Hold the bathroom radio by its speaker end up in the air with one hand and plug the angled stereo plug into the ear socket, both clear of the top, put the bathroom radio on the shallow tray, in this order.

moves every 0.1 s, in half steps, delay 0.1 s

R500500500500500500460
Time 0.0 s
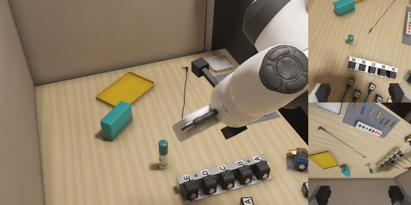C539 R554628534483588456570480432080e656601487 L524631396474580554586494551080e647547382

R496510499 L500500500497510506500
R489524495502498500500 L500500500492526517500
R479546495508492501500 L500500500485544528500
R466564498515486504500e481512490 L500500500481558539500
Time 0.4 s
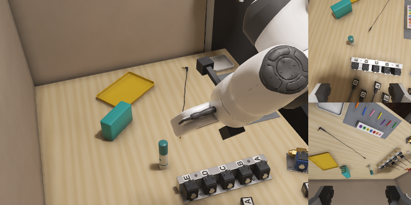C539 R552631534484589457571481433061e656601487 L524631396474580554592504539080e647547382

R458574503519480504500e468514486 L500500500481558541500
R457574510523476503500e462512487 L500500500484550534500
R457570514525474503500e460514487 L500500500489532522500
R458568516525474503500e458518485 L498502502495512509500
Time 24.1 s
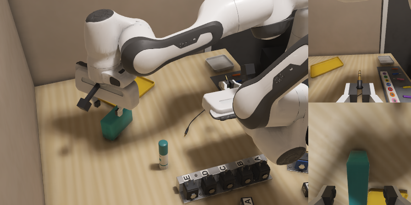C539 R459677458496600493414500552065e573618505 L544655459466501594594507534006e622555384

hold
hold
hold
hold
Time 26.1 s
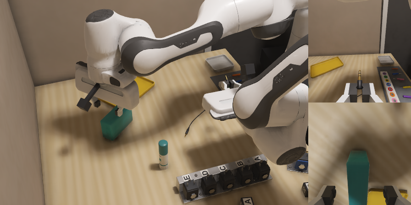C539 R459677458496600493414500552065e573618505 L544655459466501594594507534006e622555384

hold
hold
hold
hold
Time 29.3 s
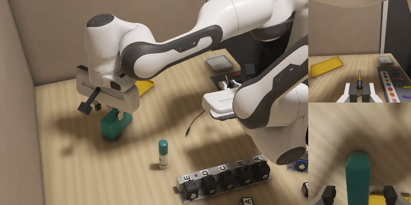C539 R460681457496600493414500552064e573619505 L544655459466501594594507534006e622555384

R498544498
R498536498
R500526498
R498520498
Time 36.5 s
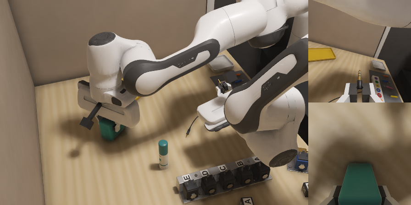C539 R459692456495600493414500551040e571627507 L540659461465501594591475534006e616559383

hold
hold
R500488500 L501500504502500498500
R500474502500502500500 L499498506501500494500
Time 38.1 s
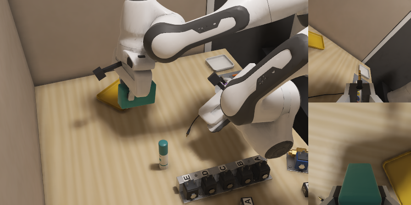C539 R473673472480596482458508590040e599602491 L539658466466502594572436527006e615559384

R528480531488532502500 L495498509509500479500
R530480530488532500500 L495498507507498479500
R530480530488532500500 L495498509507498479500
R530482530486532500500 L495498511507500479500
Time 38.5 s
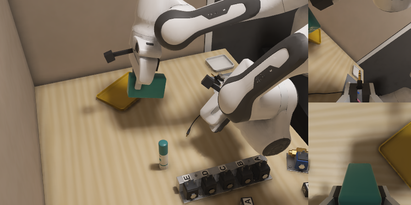C539 R480668479474594478482518597040e608595490 L538658468465501594560423523006e614560384

R530482528486532500500 L495500509507500479500
R530482528486532498500 L493498509507500479500
R530484528486530498500 L491498509507500479500
R530482528484530498500 L491498511508500481500
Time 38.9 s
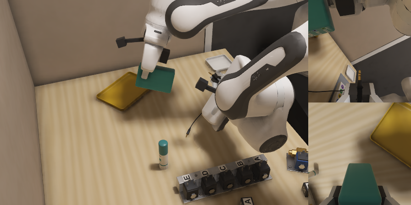C539 R487665485468591474506529595040e616589491 L537658470466502594546413518006e613561384

R532482528484530498500 L491498511510498481500
R532484528484530498500 L489498511507498479500
R532484528482530498500 L487498512507500479500
R530486526481528496500 L488498514508500481500
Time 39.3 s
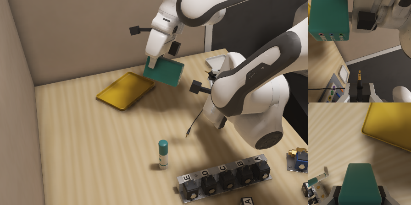C539 R494661492462588470528542587040e624582493 L534657473465502594531406513006e611562384

R529488520485524496500 L486498514506500483500
R526490517488520498500 L484498516506500485500
R521492509490514499500 L480496517504500487500
R515496506494510499500 L480498517503500490500
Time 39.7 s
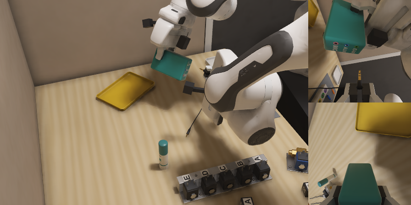C539 R500659496458584467543551575040e630577496 L531657476466501594518402508006e608564384

R510498501 L483498512
L487498510502498498500
L493498505
L498500502500500500500
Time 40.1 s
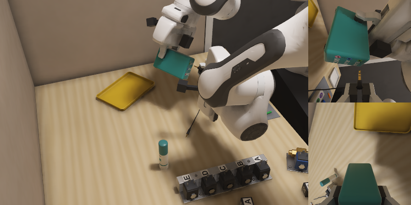C539 R502658497457584467545552573040e632576497 L528656479465501594514401506006e606566384

hold
hold
L494500503
L491498505
L489498507
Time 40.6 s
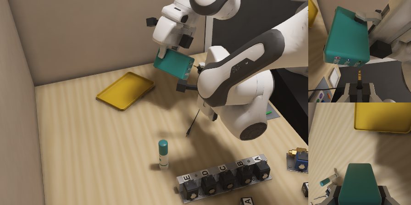C539 R502658497457584467545552573040e632576497 L527656479466501594514401507006e605566384

L489498507
L489500507
L493500507
L497500506
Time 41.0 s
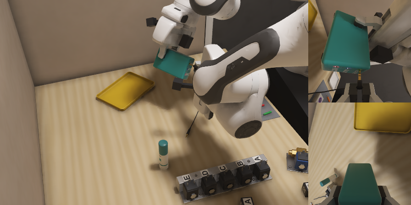C539 R502658497457584467545552573040e632576497 L524656481466501594514401507006e604568385

L499500506
L499500504
L499500506
R502498498498500498500 L497498504
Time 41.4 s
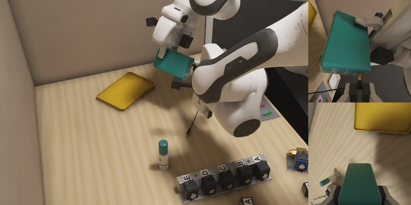C539 R502658497457584467545552573040e632576497 L524656482465501594514401507006e603568385

Re501504496 L494498503
hold
L496500501
R502500498
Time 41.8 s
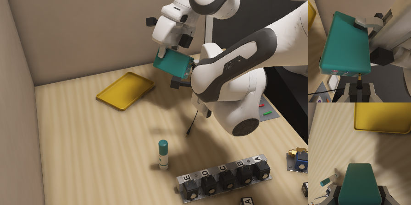C539 R502658497457584467546552572040e632577497 L523656482466501594514401507006e603568385

hold
hold
R504498498 L496500502
R506498497500500500500 L493500505
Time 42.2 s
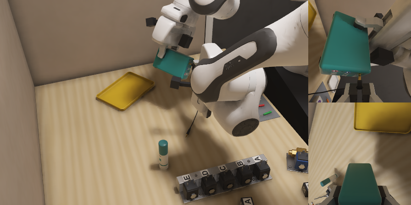C539 R501658497457584467546552572040e632577497 L523656482466501594514401507006e603568385

R507500495 L489498507
R509500493 L487498510
R513500488 L483498510
R514502486 L481498510
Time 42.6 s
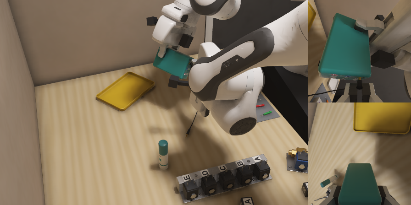C539 R502658497456584467546552572040e633577497 L522656483466501594514401507006e602569386

R514502486 L481496510
R516502484 L479496513
R518502482
hold
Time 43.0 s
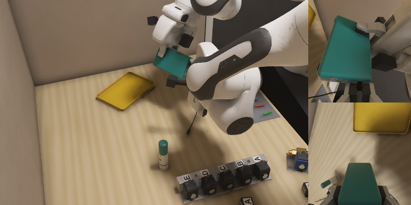C539 R502658498455584468547552571040e633577496 L521656484466501594515401507006e601570386

R516502482 L485494510
R512502484 L489494509
hold
hold
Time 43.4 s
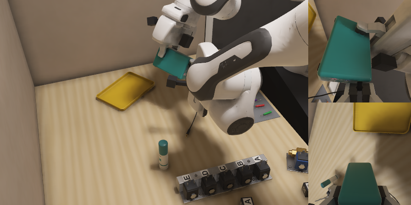C539 R502658498456584468547552571040e633577497 L521656484466501594514401507006e601570386

L489496507
hold
R510502487
R507500493500496500500 L493498505
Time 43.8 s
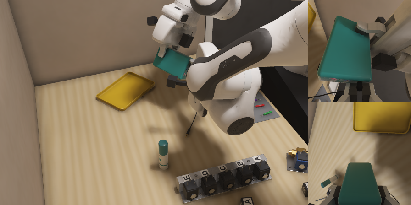C539 R502658498456584468547552571040e633577497 L521656484466501594515401507006e601570386

R502500500500500500500 L498500502500500500500
R500498502 L500500500
R497498504 L502500500
hold
L504500498
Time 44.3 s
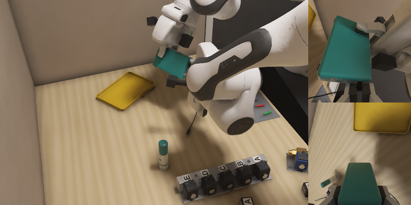C539 R502658498456584468547552571040e632577497 L521656484466501594515401507006e601570386

hold
hold
L500500500
hold
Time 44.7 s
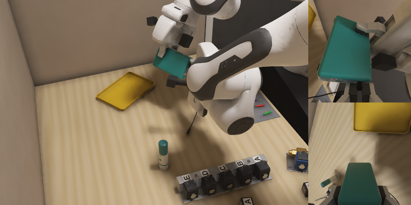C539 R502658498456584467547552571040e632577497 L521656484466501594515401507006e602570386

hold
hold
L500500500
hold
hold
hold
L500500500500500500510
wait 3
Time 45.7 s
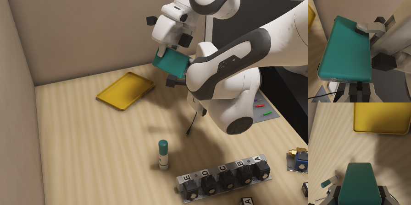C539 R501658498456584468547552571040e632577497 L521656484466501594515401507006e601570386

hold
hold
hold
L505500493
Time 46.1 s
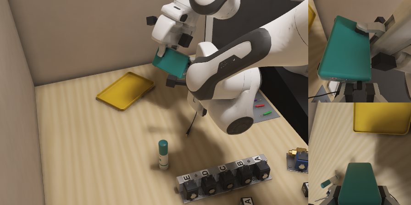C539 R501658498456584468547552571040e632577497 L521656484466501594515401507016e601570386

L514502482
R498500500500502498500 L524500469
R492502501499504494500 L535496459
R486504504499508490500 L547484456
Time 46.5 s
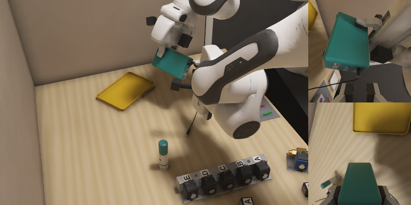C539 R501658498457584468548551571040e632577496 L525656479466501594515401507016e604568385

R481506509498514488500 L559472456
R477510511498520486500 L562464462
R473512510498524482500 L557462471
R469514512497526480500 L544468480
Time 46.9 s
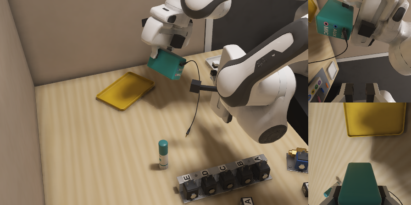C539 R496661500462588473562546563040e627579495 L537650470465502594514401507016e617558384

R469514512499528480500 L533476488
R467516512500530482500 L517486494
R469516512502530482500 L506494497
R469518512502530482500
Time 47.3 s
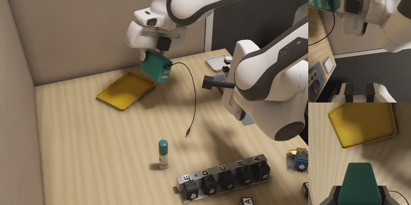C539 R489664502471594480581535547040e618584493 L543645467466502594514401507016e628553386

R469518512502530482500
R469518512502532484500
R470518514504532483500
R470520514504530483500
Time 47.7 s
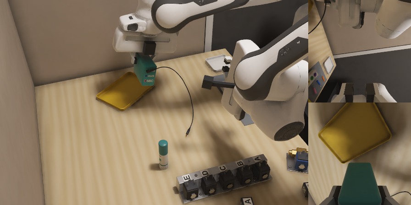C539 R482669505481597489594522525040e608590492 L543645467466501594515401507016e628553386

R468522516504530485500
R470524516506532487500
R472524516506532487500
R474528515506530487500
